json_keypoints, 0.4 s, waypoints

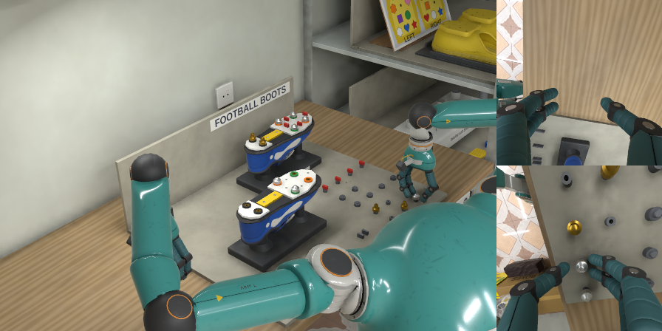R 425 -310 37, 0 -1 -100, 99 16 0, 27, tips 0 -23 145, 12 22 147, -12 22 147. L 349 458 177, 0 -1 -100, 91 41 0, 62, tips 0 40 145, 12 -39 146, -12 -39 147. Base. Camera -741 850 1076, 76 -42 -50, -51 -86 -5
{"right": {"points": [424.7, -308.6, 157.3, 401.2, -313.7, 37.3, 448.0, -306.0, 37.2], "thumb": [0.0, -22.7, 145.5], "index": [11.5, 21.9, 146.7], "middle": [-11.5, 21.9, 146.8]}, "left": {"points": [348.9, 458.8, 296.9, 387.0, 474.2, 176.9, 311.7, 440.8, 177.0], "thumb": [0.0, 40.4, 145.1], "index": [11.5, -39.1, 146.4], "middle": [-11.5, -38.9, 146.6]}, "base": [0.0, 0.0, 0.000]}

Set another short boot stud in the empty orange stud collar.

{"right": {"points": [424.7, -308.4, 155.4, 405.7, -313.1, 35.4, 443.5, -307.0, 35.3], "thumb": [0.0, -17.7, 145.5], "index": [11.5, 16.9, 146.7], "middle": [-11.5, 16.9, 146.8]}, "left": {"points": [348.8, 458.8, 296.9, 387.1, 474.4, 176.9, 311.4, 440.8, 177.0], "thumb": [0.0, 40.6, 145.1], "index": [11.5, -39.4, 146.4], "middle": [-11.5, -39.3, 146.6]}, "base": [0.2, -0.2, 0.000]}
